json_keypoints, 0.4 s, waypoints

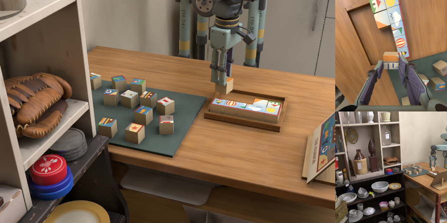R 650 152 111, 0 0 -100, 95 -30 0, 37. Base. Camera 1742 383 657, -80 -30 -52, -34 94 -1
{"arm": {"points": [649.9, 152.4, 230.8, 623.0, 160.4, 110.6, 677.6, 143.3, 110.9]}, "base": [0.0, 0.0, 0.000]}

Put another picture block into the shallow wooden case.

{"arm": {"points": [636.6, 219.2, 223.9, 610.3, 219.8, 103.9, 662.6, 218.7, 103.9]}, "base": [0.4, -0.5, 0.000]}
